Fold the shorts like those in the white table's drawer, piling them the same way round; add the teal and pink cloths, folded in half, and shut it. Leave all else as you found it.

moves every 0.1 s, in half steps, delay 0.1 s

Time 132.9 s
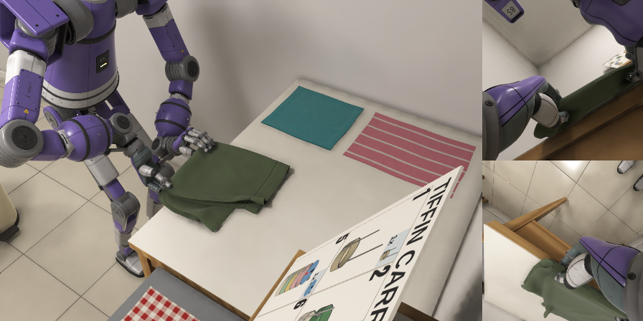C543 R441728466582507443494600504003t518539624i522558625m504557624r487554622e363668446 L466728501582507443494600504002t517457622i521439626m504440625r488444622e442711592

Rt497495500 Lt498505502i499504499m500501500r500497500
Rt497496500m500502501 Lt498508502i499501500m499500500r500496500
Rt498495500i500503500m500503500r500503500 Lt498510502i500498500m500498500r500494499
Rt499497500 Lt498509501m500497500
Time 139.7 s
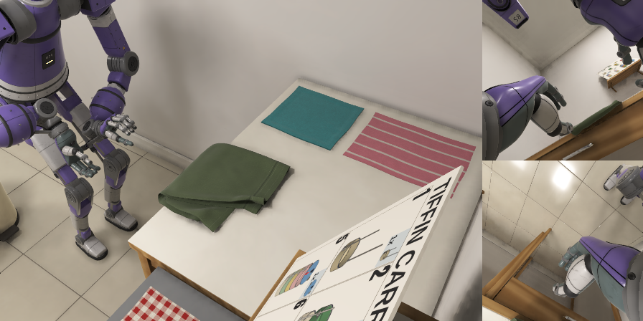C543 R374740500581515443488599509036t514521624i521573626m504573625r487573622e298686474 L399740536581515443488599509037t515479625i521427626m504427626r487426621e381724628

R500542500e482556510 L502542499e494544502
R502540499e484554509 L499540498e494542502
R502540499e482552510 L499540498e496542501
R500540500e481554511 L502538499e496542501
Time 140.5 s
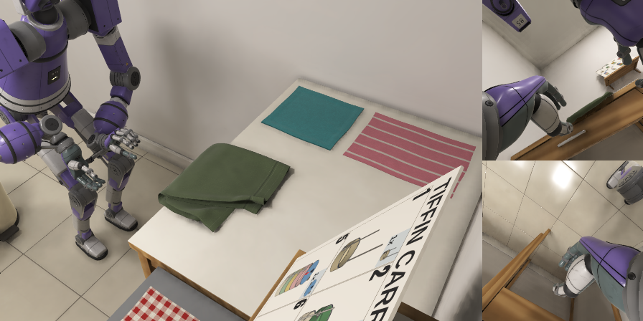C543 R375754500581514443489599508036t514521624i521573626m504573625r487573622e290708478 L399754535581514443489599508037t515479625i521427626m504427626r487426621e379741629

hold
hold
hold
R512496486511504502500 L516498501501500502500
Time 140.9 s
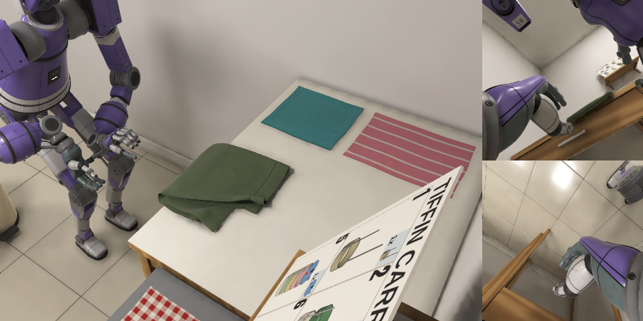C543 R375754500581514443489599508036t514521624i521573626m504573625r487573622e290708479 L399754535581514443489599508037t515479625i521427626m504427626r487426621e379741629

R525488473524508503500 L534496503
R533484467531508505500 L544496503501500502500
R533484467532508504500 L542496504502500503500
R531484468532508504500 L538494502
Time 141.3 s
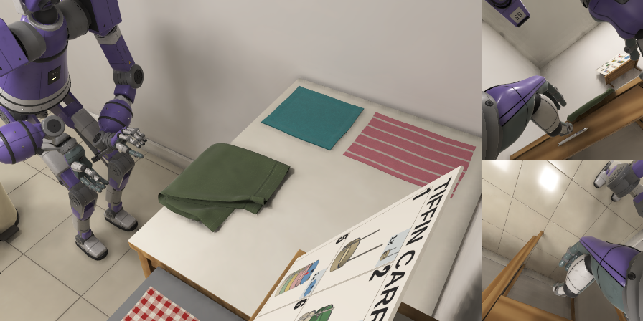C543 R380752495578526442487596525037t514521624i521573626m504573625r487573622e291704476 L406754536581516443487599509037t515479625i521427626m504427626r487426621e382740631

R530482469531508505500 L537494504502500503500
R529482472531508505500 L537494504
R528484473530510504500 L537496504501500502500
R526484474531510503500 L534496503502500503500
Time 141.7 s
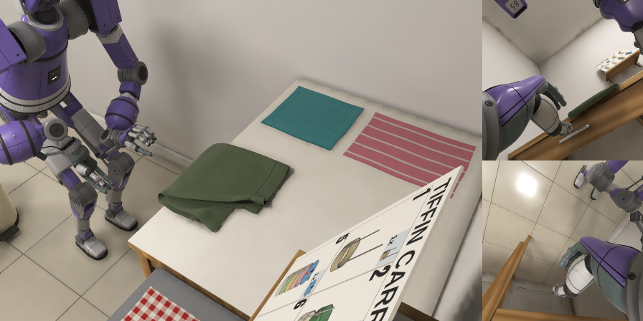C543 R386749489573540445486588546037t514521624i521573626m504573625r487573622e293697471 L414752536581518444485598510037t515479625i521427626m504427626r487426621e386739633

R526482474532508504500 L534496503
R524482476531508505500 L531496503502500503500
R522484479530510504500 L530496501
R522482482530514501500 L528498502502500503500
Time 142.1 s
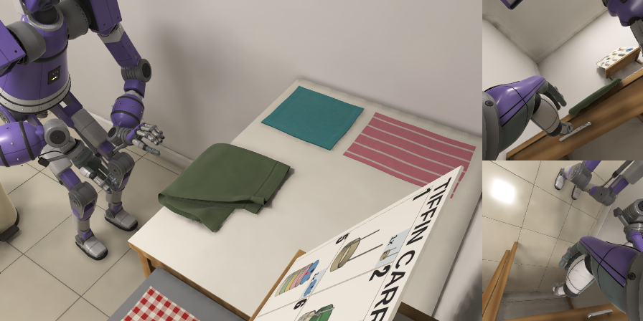C543 R391746484568554451488575565037t514521624i521573626m504573625r487573622e295693469 L420752537580520444483598512037t515479625i521427626m504427626r487426621e390738635

R520482483526518499500t501499500m500501500r500501500 L527498500
R520482483525520497500 L526496502501500502500
R520484483522522497500 L526496502501500502500
R518484485524522496500 L524498503502500503500
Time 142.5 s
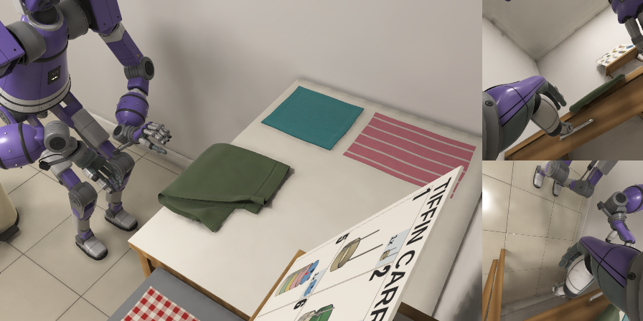C543 R395743480563563453498561579038t515520624i521573626m504573625r487574622e297691467 L426751537580522444482597513037t515479625i521427626m504427626r487426621e393736636

R520482486524522496500i500501500 L523498501
R517482486525520497500 L523498501502500503500
R517482486523520498500 L523498501
R517482486523522498500 L523498501501500502500
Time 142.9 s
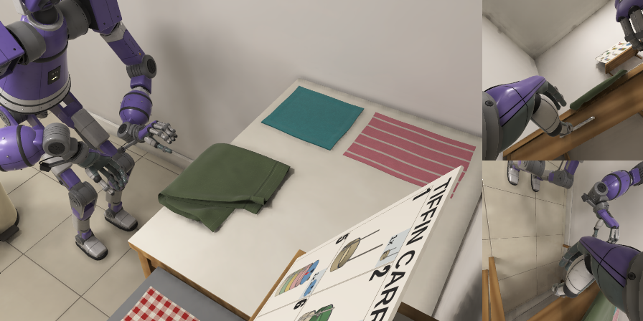C543 R398739477557569456512546588038t515520624i521574626m504574625r487574622e299691467 L431751537579525444480597514037t515479625i521427626m504427626r487426621e395735637

R515482487524522496500 L520498501501500502500
R514482488524520496500 L520498501502500503500
R514482488524520496500 L520498501502500503500
R516482488525522497500 L522498499502500503500
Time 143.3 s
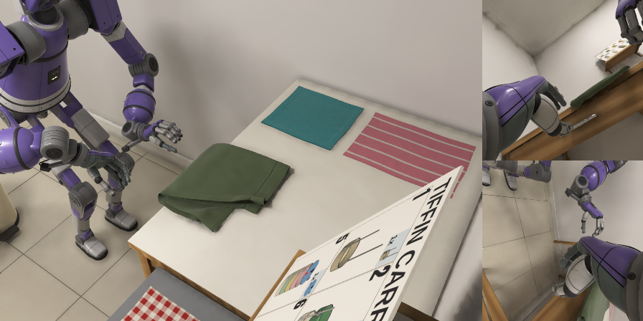C543 R401736475553575459525532591038t515520624i521574626m504574625r487574622e300691467 L435750537579526444479596515037t515479625i521427626m504427626r487426621e397734638

R515482490523522498500t500499500 L522498499t500501500
R514482488523522498500 L520498501501500502500
R512484489522522497500i500501500m500501500r500501500 L520498501502500503500
R510484490520524493500 L520498501
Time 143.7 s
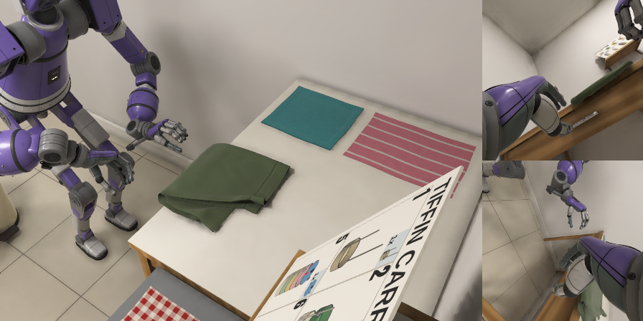C543 R404732473547581465542514590039t515520624i521574626m504574625r487574622e301691467 L440750537578529445477596517038t515480625i521427626m504427626r487426621e399733638

R510484493519526492500 L522498499
R511484495516526491500 L520498501501500502500
R514484495516528491500t500499500 L520498501
R514484495516528491500e492494499 L520500501502500503500
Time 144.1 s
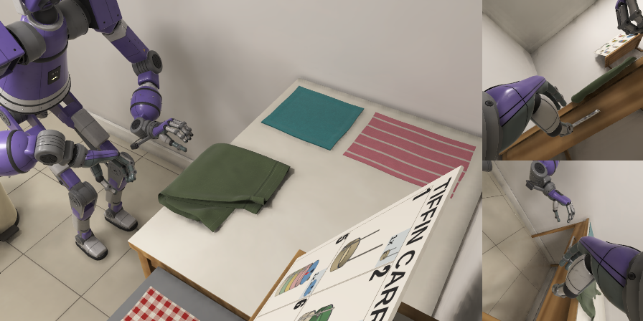C543 R406729472546583467558500581040t515520624i521575626m504575625r487575622e300692467 L444750537578530445475595518038t515480625i521427626m504427626r487426621e401733639

R511484495516528491500m500501500r500501500 L520500501r500499500
R512482496516528491500 L520498501501500502500
R510484498516528491500i500501500 L519498499501500502500
R512484499516528491500 L519498499
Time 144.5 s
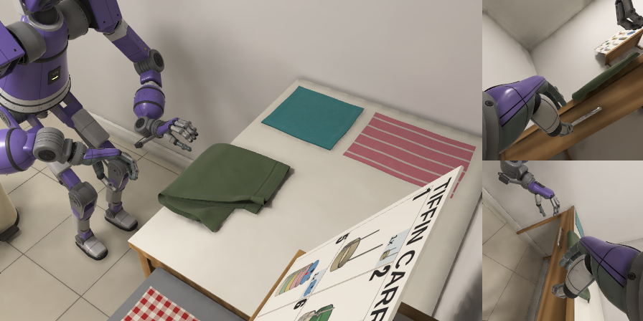C543 R409725471544584468573487567041t515519624i521575626m504575625r487576622e298691467 L448750538577532445474595519038t515480625i521427626m504427626r487426621e403732639

R510484498517528493500 L519498499501500502500
R512484499517528493500 L520498501502500503500
R512486499516528491500t500499500 L519498499
R513486501516528491500 L519498499501500502500
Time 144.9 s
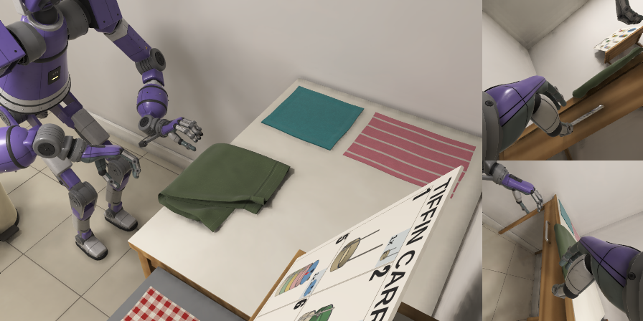C543 R411723470542585469583478551042t515519624i521575626m504575625r487576622e298692468 L452749537577534446472594519038t515480625i521427626m504427626r487426621e404731639

R512486499516528491500i500501500m500501500r500501500 L519498499501500502500i500499500m500499500
R512486499516528491500t500499500 L520500498
R510490503516528491500 L519500496501500502500
R510490503514526488500 L519498496
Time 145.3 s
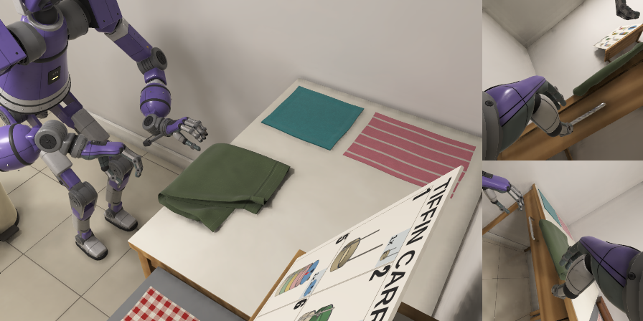C543 R413720470541586471589467530043t515518624i521576626m504576625r487576622e299696469 L456749537576535446471594520039t515480625i521426626m504426626r487426621e406730639

R510490503511526485500t500499500 L521498495501500502500
R510490503510528483500 L520498493
R511492505511528480500r500501500 L521498492
R512492506511526480500 L521500492
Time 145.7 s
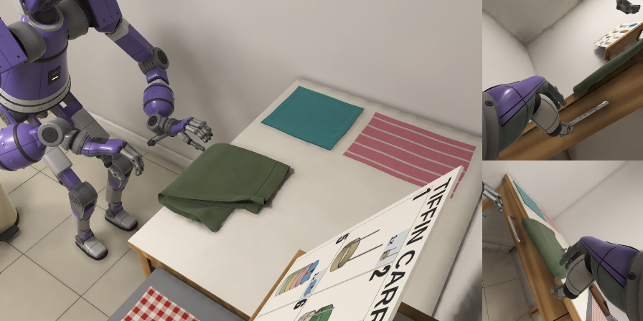C543 R416717471545584470589455507044t515517624i521576626m504576625r487577622e300703473 L460749536576536446470593521039t515480625i521426626m504426626r487426621e408730637

R513492508509526481500i500501500m500501500 L521500492501500502500
R513492508509528481500 L521498492
R512492511509528481500t500499500 L523498494e515494490
R512494511509526481500 L521500492
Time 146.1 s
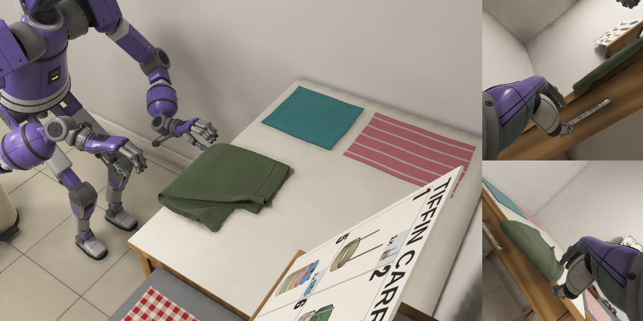C543 R418715472550580467581443486045t515517624i521577626m504577625r487577622e304715480 L465749534576537446470593521039t515480625i521426626m504426626r487426621e409729636

R512494511509526481500r500501500 L523500491
R512494511511528480500 L522500489501500502500
R511494512510526483500 L522498489
R507496507505516489500 L513498494
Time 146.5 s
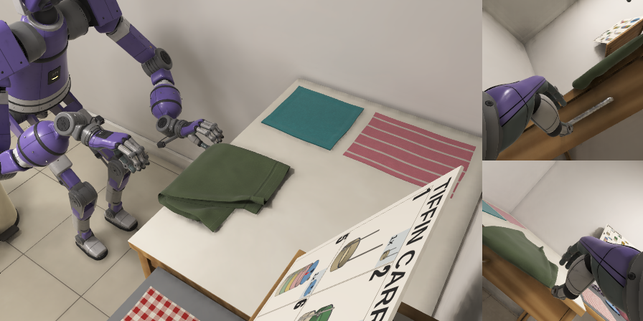C543 R421714474554576464570436470046t515516624i521577626m504577625r487578622e310727492 L469748532576537446470593521039t515480625i521426626m504426626r487426621e412728633

hold
L500500500
R500502500500500500500
L502502499m500501500
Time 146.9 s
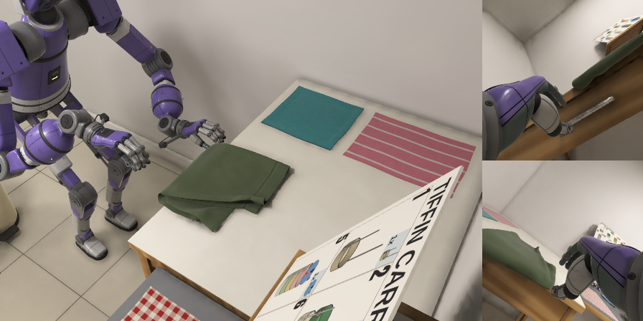C543 R422713475555574461565433463046t515516624i521577626m504577625r487578622e313730497 L471748532576538446469593522039t515480625i521426626m504426626r487426621e412728632

L511508492
L523514484i500501500
R500500500 L529516479
L525514480r500501500
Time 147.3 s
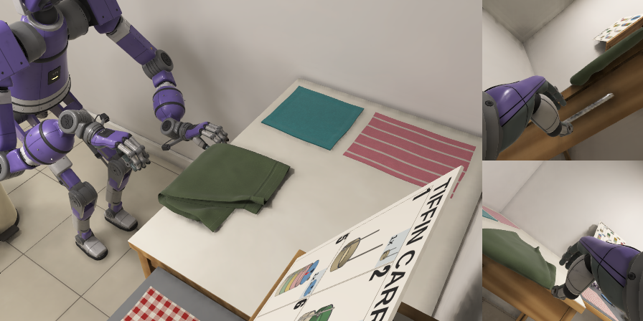C543 R422714475555574461565433463046t515516624i521577626m504577625r487578622e313730497 L474750530576537446469593521038t515480625i521426626m504427626r487426621e413728629

L523512484
L521512485t500499500i500501500m500501500r500502500
L520510486
L518510487t500498500i500502500r500502500
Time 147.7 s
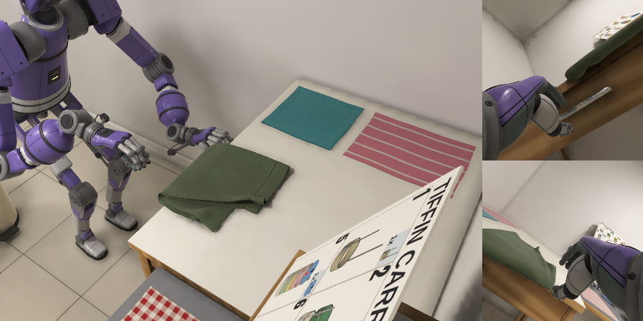C543 R422714475555574461565433463046t515516624i521577626m504577625r487578622e313730497 L479753526576537446469593521037t515480625i521427626m504427626r487427621e414728623

L515506490m500502500
L511504492
L505504497
hold
